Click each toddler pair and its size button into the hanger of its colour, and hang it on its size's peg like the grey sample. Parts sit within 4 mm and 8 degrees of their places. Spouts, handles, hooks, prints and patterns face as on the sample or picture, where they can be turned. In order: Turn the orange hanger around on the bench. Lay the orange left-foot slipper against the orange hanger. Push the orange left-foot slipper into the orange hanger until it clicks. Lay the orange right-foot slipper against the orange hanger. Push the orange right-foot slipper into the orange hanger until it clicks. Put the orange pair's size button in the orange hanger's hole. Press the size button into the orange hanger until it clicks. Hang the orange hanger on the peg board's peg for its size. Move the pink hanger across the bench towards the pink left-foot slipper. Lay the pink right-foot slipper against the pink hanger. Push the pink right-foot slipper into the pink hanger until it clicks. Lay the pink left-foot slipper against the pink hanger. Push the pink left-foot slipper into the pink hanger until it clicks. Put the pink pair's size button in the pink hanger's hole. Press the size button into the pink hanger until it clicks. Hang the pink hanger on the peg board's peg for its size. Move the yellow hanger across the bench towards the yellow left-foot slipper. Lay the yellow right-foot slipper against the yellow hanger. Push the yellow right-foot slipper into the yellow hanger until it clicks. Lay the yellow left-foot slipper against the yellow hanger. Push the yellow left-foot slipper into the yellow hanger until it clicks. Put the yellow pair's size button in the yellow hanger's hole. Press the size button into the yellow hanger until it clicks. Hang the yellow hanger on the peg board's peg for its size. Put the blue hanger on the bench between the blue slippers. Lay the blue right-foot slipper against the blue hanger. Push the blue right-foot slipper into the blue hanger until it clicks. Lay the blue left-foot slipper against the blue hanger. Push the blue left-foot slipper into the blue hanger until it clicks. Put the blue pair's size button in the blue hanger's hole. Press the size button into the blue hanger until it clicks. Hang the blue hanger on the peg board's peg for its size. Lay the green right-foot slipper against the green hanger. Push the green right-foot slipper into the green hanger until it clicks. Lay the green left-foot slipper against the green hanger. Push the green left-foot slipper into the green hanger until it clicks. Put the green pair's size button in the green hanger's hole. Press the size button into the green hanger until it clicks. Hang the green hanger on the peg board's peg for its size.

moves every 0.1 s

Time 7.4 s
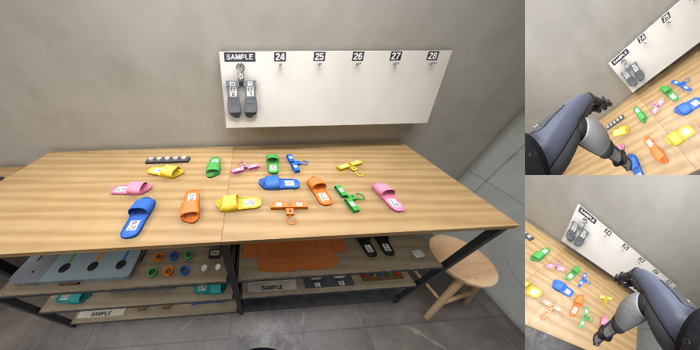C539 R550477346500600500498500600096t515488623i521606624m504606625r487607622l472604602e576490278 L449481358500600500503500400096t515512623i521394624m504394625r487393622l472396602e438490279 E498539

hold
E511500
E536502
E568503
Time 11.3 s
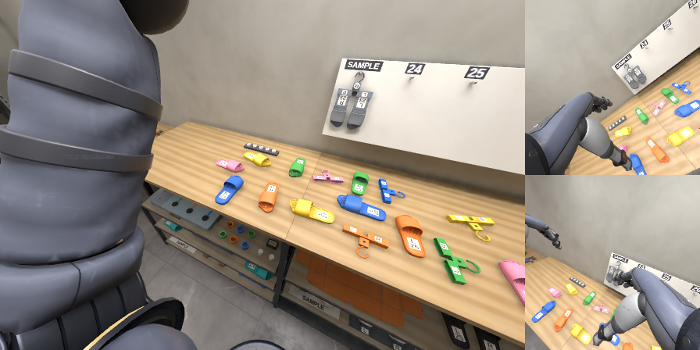C540 R582479327454586523523487596096t515488623i521606624m504606625r487607622l472604602e604500236 L520481366500600500453500412096t515512623i521394624m504394625r487393622l472396602e473489303 E528540

R471485508511490533500e520521500
R474480503510490537500e521523499 Le500500500
R481475498508491540500e521524498
R489470494505492543500e520524497
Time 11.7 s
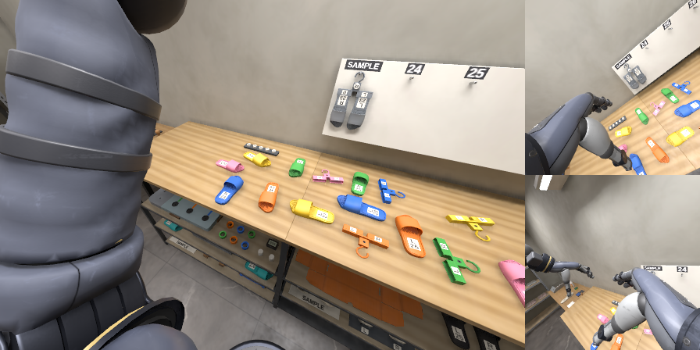C540 R568468329412541523517482597096t515488623i521606624m504606625r487607622l472604602e612509236 L520481366500600500453500412096t515512623i521394624m504394625r487393622l472396602e473489303 E528540

R497466490503492546500e519525497
R505464488501492547500e518526497
R512463487499491548500e516526498
R517463486497490549500e513524499
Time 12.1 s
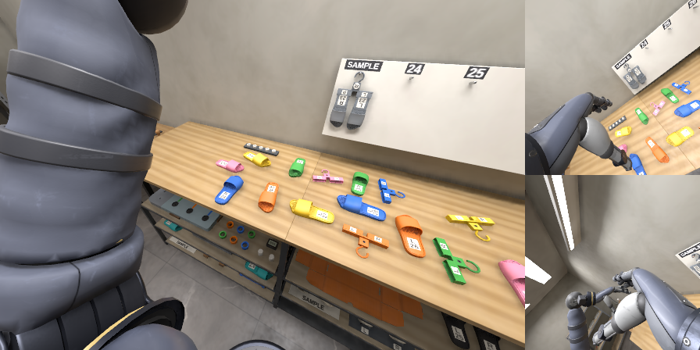C540 R569450324404474511514491599096t515488623i521606624m504606625r487607622l472604602e619520235 L520481366500600500453500412096t515512623i521394624m504394625r487393622l472396602e472489303 E528540

R520464485495489549500
R523468485494488548500
R526474486493488547500
R530483489491487546500
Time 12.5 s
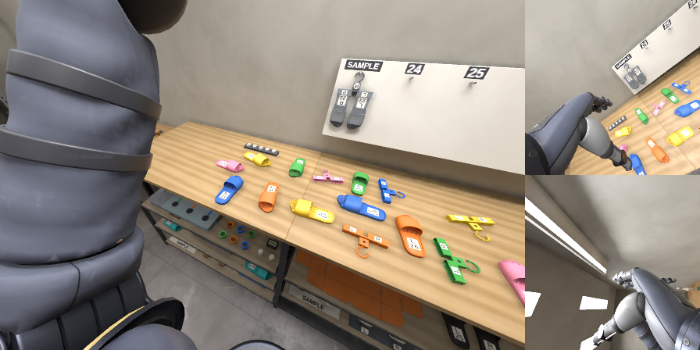C540 R581434317444417503498505600096t515488623i521606624m504606625r487607622l472604602e623529236 L520481366500600500453500412096t515512623i521394624m504394625r487393622l472396602e472489303 E528540

R532494493488486545500
R533505497486485545500
R532515499485485544500e503521506
R528527504483486542500e502522508
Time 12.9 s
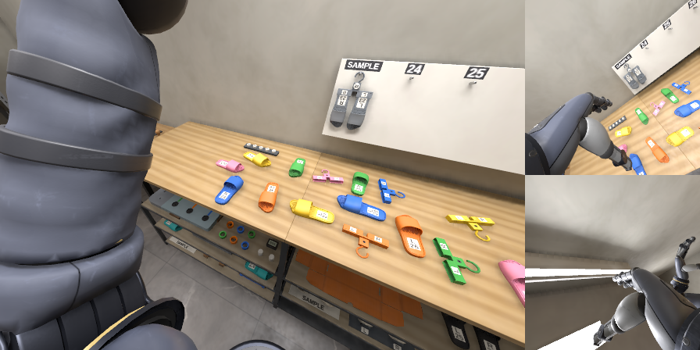C540 R597435316506402517469514594096t515488623i521606624m504606625r487607622l472604602e625536237 L520481366500600500453500412096t515512623i521394624m504394625r487393622l472396602e473489303 E528540

R522542512479485540500e502522506
R513563526473484539500e502522505
R501586541466484536500e501522505
R488603550461485530500e499520507
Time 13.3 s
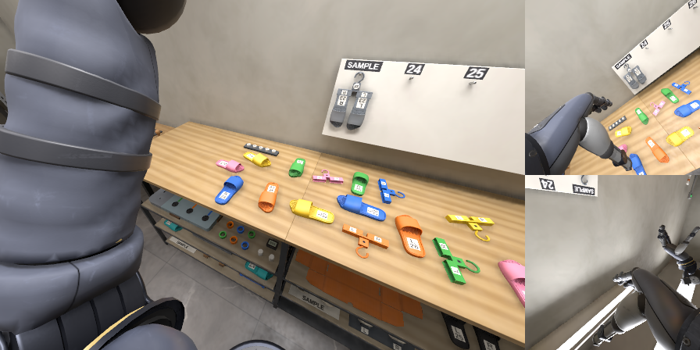C540 R605463328548434558438521575096t515488623i521606624m504606625r487607622l472604602e626546239 L520481366500600500453500412096t515512623i521394624m504394625r487393622l472396602e472489303 E528540

R478612549460485525500
R471614540460486521500
R467612526461486519500e497516506
R465607512462487518500e498514504
